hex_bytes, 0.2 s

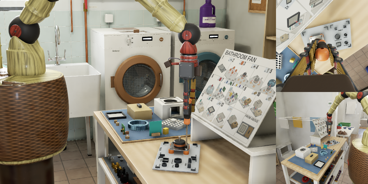R 189 420 1457, 1 100 -1, -36 0 -93, 31. Base. Camera 616, 0 24 97, 100 0 0

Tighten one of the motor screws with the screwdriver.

7EF81080280D800D34D6A800800800
